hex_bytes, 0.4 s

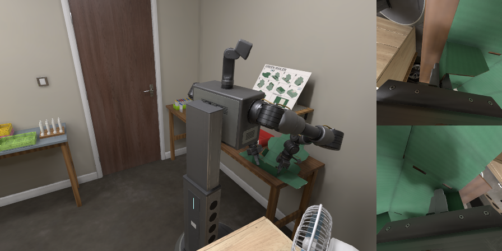R 600 907 1249, -22 97 11, -17 8 -98, 0. L 493 897 1336, 28 88 -39, 84 -3 55, 3. Base. Camera 928, 0 41 91, 100 1 0

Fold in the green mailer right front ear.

6D87ED8467C181074CFED800800800800800800FC8800800800
